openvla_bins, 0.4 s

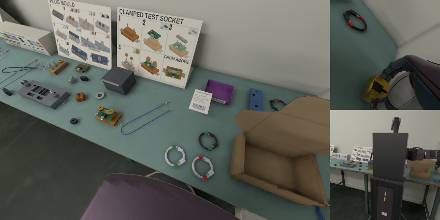R 637 110 460, 13 59 80, 38 -77 51, 38, tips 13 9 105, 20 58 105, 6 61 105, -8 33 51, -18 33 46. Base. Camera 498, 0 -55 -83

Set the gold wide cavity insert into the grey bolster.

122 98 103 128 128 128 74 128 128 128 128 128 128 128 128 128 128 128 127 128 128 127 128 128 128
